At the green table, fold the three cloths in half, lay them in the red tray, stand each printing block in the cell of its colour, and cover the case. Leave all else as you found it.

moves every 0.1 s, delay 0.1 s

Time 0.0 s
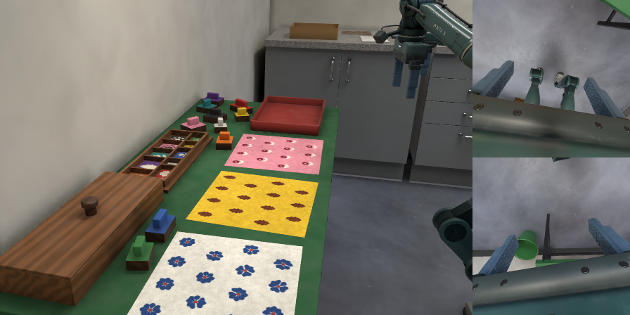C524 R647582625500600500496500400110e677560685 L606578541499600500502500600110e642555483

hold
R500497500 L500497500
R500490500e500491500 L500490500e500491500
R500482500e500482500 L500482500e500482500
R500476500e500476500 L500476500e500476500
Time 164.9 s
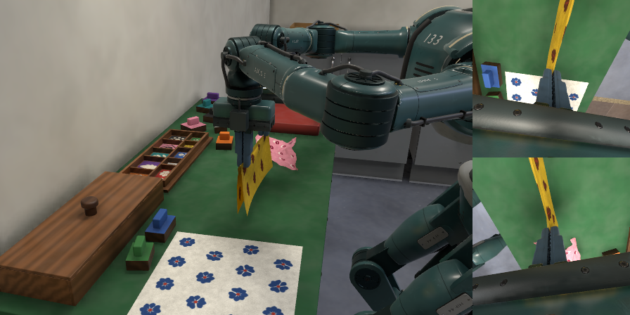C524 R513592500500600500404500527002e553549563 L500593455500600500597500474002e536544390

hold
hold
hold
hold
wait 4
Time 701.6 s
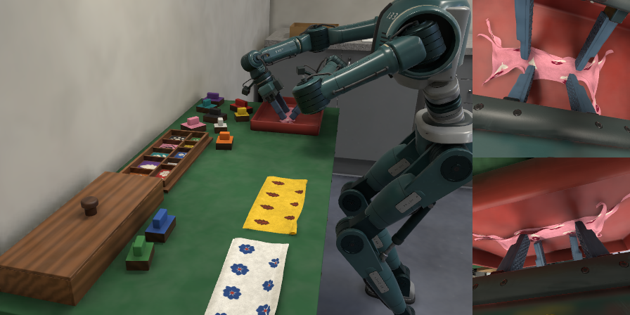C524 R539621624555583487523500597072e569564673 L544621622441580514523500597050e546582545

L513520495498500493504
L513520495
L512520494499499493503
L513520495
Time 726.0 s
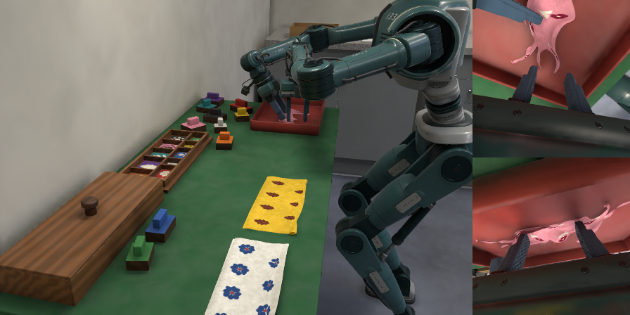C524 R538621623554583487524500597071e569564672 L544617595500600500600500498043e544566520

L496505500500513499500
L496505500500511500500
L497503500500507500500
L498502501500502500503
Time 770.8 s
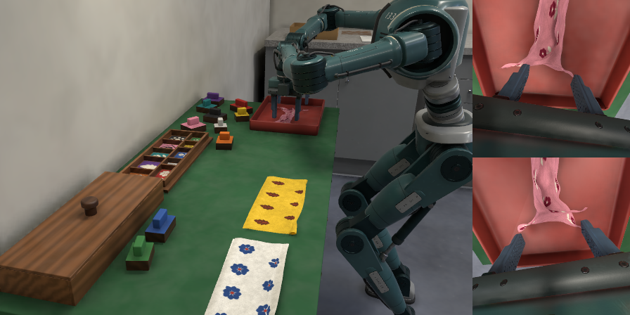C524 R547617647500600500401500514088e586549710 L536617602500600499593500463066e542563527

L502501500500501500500
hold
hold
R500503497500499500503 L499502500500502500495
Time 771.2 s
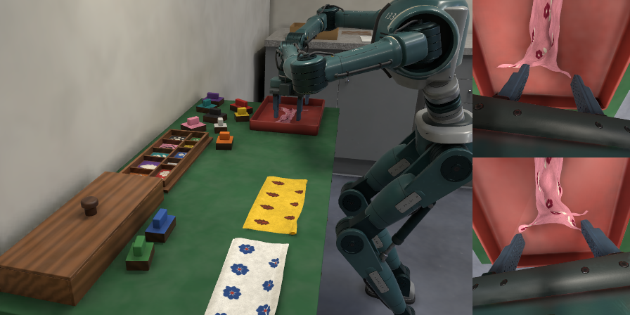C524 R547617646500600500401500510088e585549709 L537617602500600500592500460066e542563527

R500505494 L499504501500505500488
R500506494500498500495 L499506501500506500500
R500507495 L499507500500506500496
R500507497500499500500 L500507500500505500500
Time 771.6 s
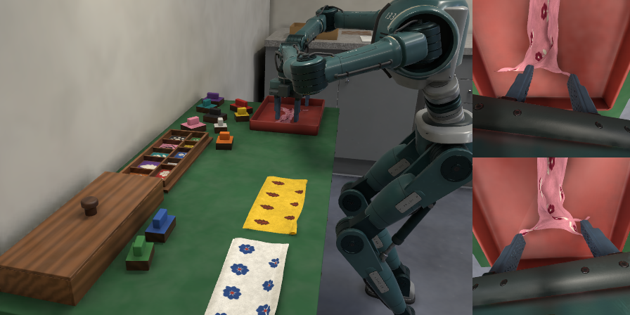C524 R547618644500600500400500508086e584550708 L537619602500600499589500454053e542564528

R500508499500499500500 L500507500500503500500
R500508500 L500508500
R500508500 L500508500
hold
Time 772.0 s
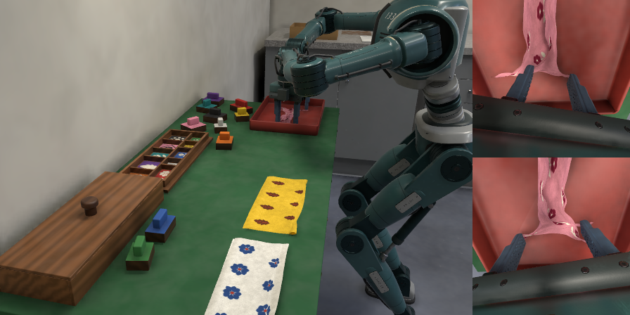C524 R547621644500600500400500507086e584551707 L537622602500600499587499451053e542565528

hold
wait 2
R500504500 L500505500
R500508500e499500499 L500509500
R500511500 L500512500500500499500
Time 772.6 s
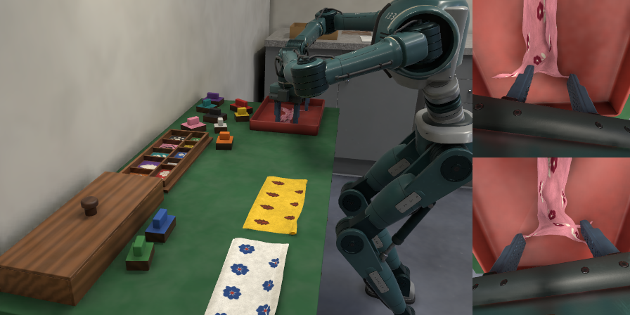C524 R547622644500600500400500507086e584552707 L537622602500600500587500451053e542565528

R500515500 L500516500
R500518500 L500519500
R500521500 L501522500
R500522500 L501523500
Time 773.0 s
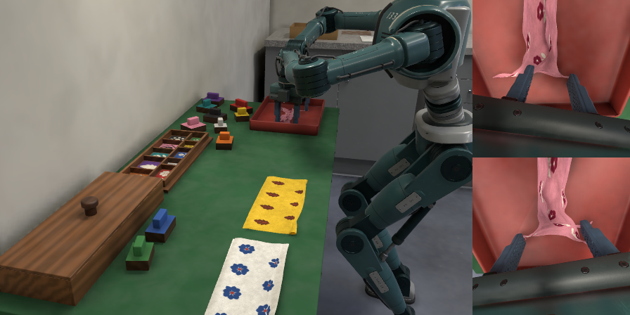C524 R547622644500600500400500507086e583551706 L537622602499600500587501451053e542566527

hold
R497503501 L497503501500500499500
hold
hold
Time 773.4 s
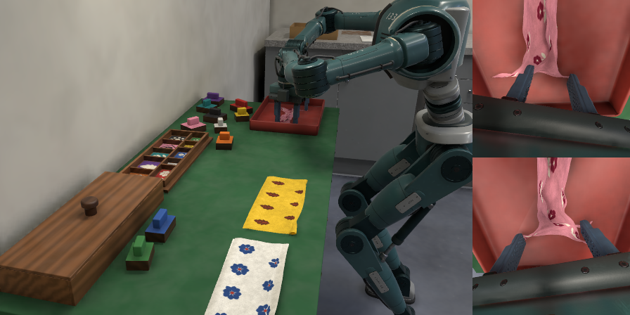C524 R546622644501600500400501507086e583551706 L536622602500600500587500451053e542566528

R501503500500500500500
R500503500
hold
hold
R501506499 L502505499
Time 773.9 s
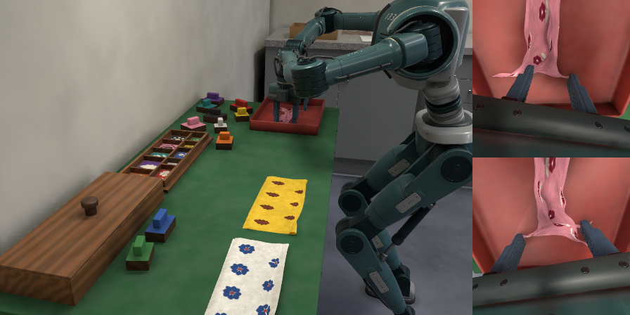C524 R546622644500600500400500507086e583551707 L536622603499600500587501451053e542566528

R502508499 L503507498499500499500
R502511499 L503510498
R502514499 L503512498
R502516499 L503515498
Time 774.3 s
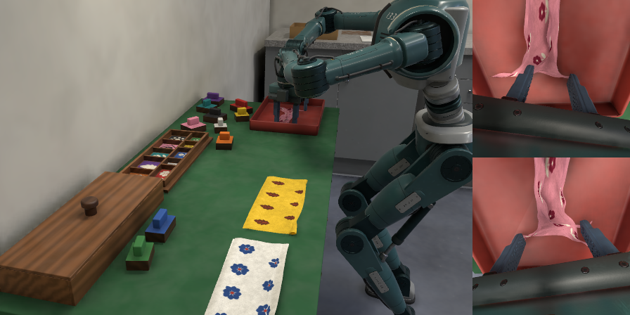C524 R546622644500600500400500507086e583551706 L536622602499600500587501451053e542566528

R502519499 L503517498
R502519499499500499500
hold
hold
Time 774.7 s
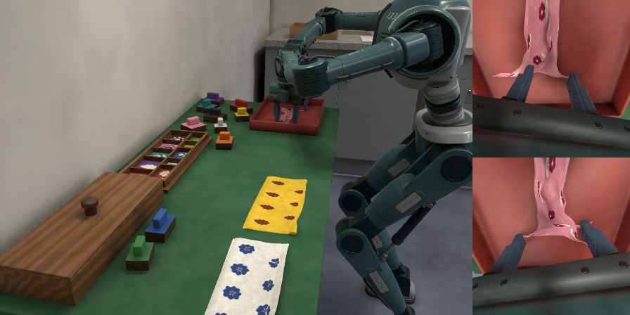C524 R546622644500600500400500507086e583551706 L536622602499600500587501451053e542566528

hold
R502519501500501499504 L502517498499498498503
R502519502500503499503 L501518498499496498507
R502519503 L500518497499495498500
R502519504499503499500 L498518497499495498505
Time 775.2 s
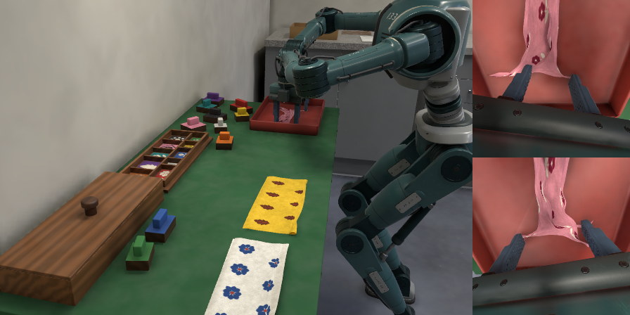C524 R546622644500600500400500509089e583551706 L536622602499600500589501454059e543566528

R502519505500504499500 L497518496499495499500
R502519505501505499504 L497518495499495499505
R502519506501504499500 L496518495499495499500
R502519506501504499503 L497518494498495499505
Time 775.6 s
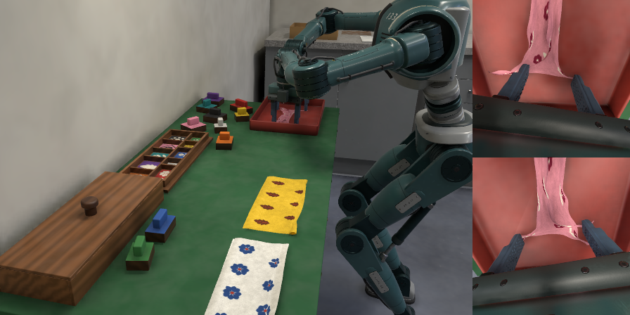C524 R545622644500600499401500512091e584552707 L535622602499600501591501459066e543567527

R502519507 L497518494498495499500
R503519508501503499503 L497518494498495499505
R503519508501504499500 L496518494498496499500
R503519509 L497518493497496499500
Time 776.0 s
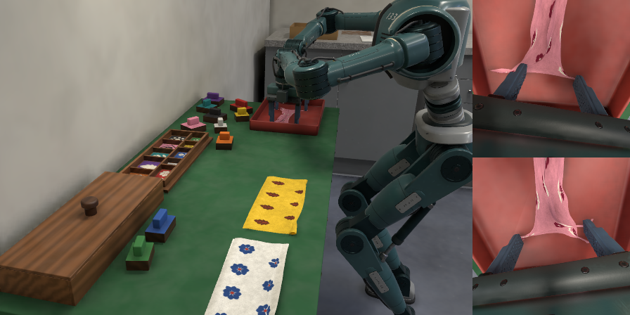C524 R545622645500600498401500516094e584552708 L535622602500600502593501464073e543567527

R503519508502502499500
hold
hold
hold
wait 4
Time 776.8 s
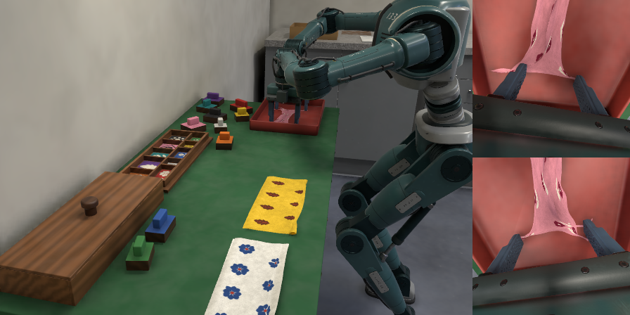C524 R545622645499600498402500518095e585552708 L534622602500600502594501465074e543567526

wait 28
R503519507503501498500 L497518493497498499505
R503519508503502498500 L496518493497497499509
R503520509502503499500 L496518494
R503520509502504498500 L496518494497498499505
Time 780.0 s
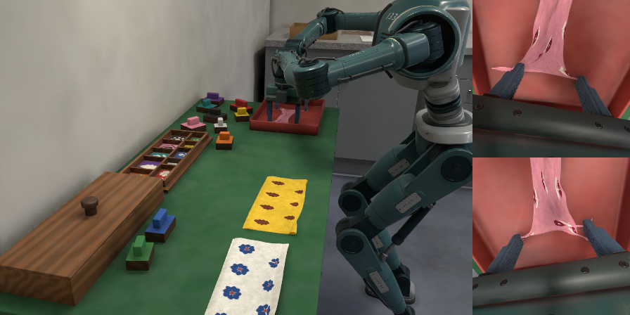C524 R545622646499600498402500520095e585552708 L534622602500600502594501467081e543567526

R503520509502504498500 L496518494497497499500
R503520510503504498500 L496518494497497499506
R504520510503503498500 L495518494
R504520510503503498503 L496518494497498499505
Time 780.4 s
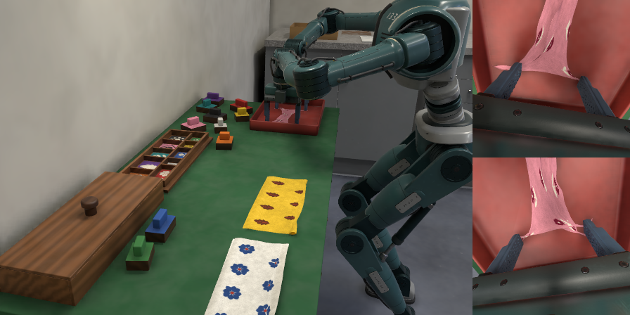C524 R545622646499600498403500524095e585552709 L533622602500600502595501469088e543567527

R504520510503504498503
R504520510503504498497 L496518494497498499500
hold
R503520509
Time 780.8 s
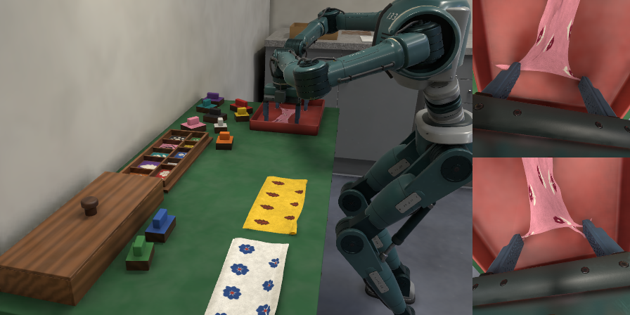C524 R546622647499600498404500529093e586552710 L532622602500600502595501470091e543567527

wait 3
R503520508503500498505
hold
hold
R504520507502500498497
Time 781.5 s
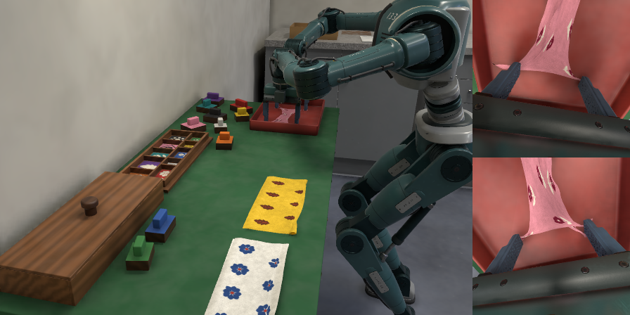C524 R546622647499600498404500529096e586552710 L532622602500600502595501470091e543567527

hold
R503520507
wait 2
R503520508 L497519492
R504520509503499498504 L497519491
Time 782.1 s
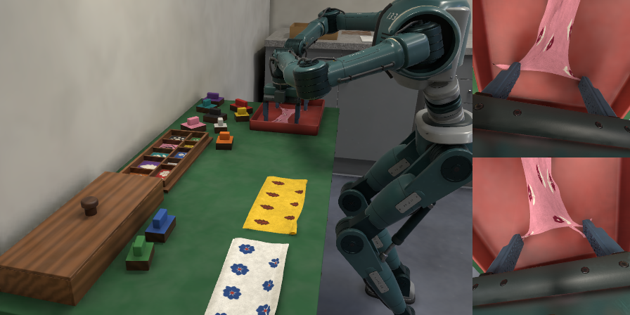C524 R546622648499600497404500529093e586552710 L532622602500600502595501470091e543567527

R504521510 L497519490
R505521510 L498519489496498499500
R505521510503499498497 L498519488
R505521511 L498519487496498499490
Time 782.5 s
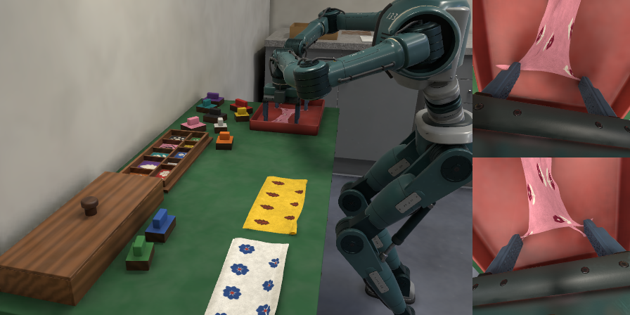C524 R546622648499600497404500529096e587552710 L532622602500600503596501470092e543567526

R505521511 L498519487496498499490
R505521511 L499519487
R505521512504499498500 L499519489496498499509
R505521512 L499519489
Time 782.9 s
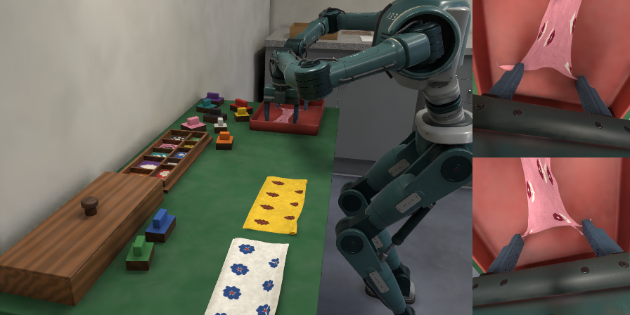C524 R546622649499600497404500528092e587552711 L532622600500600503596501472082e544567524

hold
L499519491
hold
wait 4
R505521512 L499519490496499500503
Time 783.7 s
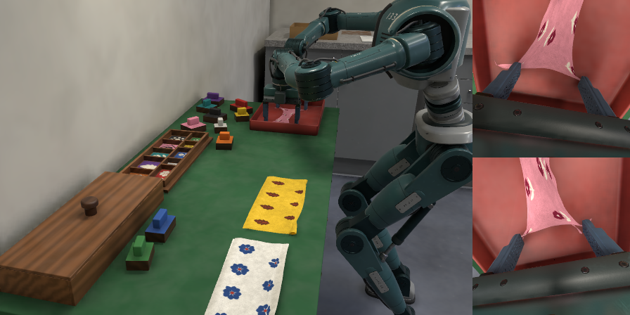C524 R546622649499600497404500528092e588552711 L532622599500600503596501473090e544567524

L499519489496499500503
R505521512 L499519489496500499503
R505521512 L499519489495500500503
R505521513 L498519489495500500503
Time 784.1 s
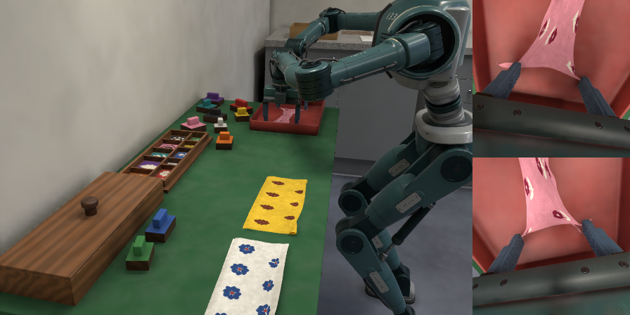C524 R546622649499600497404500528092e588552712 L532622599500600504596501473091e544567523

R505521513 L498519489495500500497
R505521513 L499519489
R505521513 L498519489
L498519489
